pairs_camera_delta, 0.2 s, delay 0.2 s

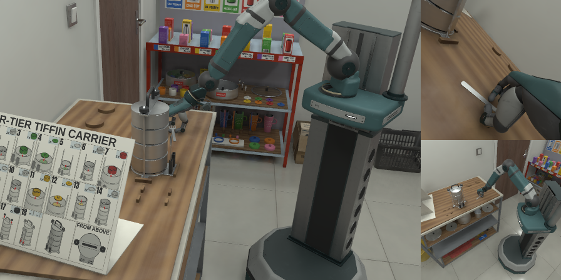R -143 -26 1628, -13 89 44, -98 -7 -16, 4, tips 18 30 107, 19 54 108, 7 44 64. Base. Camera 1620, 6 -89 -45

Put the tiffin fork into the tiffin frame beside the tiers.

rotation rx=+0.0 ry=+0.0 rz=+0.0 grip=+16 thumb thumb_x=-1 thumb_y=-9 thumb_z=+1 index index_x=-2 index_y=+14 index_z=+0 middle middle_x=+0 middle_y=-1 middle_z=+9 | base forward=+0 left=+0 turn_left=+0.0
